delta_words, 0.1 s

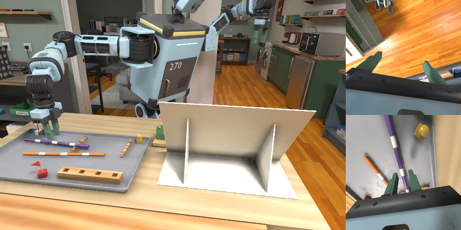R -475 427 778, 4 100 -1, 23 0 97, 28. L 524 109 1402, 0 100 0, 68 0 73, 110. Base. Camera 1339, 0 40 92, 100 -1 0

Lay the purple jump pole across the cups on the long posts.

R left 1 down 7 cw 1 L right 0
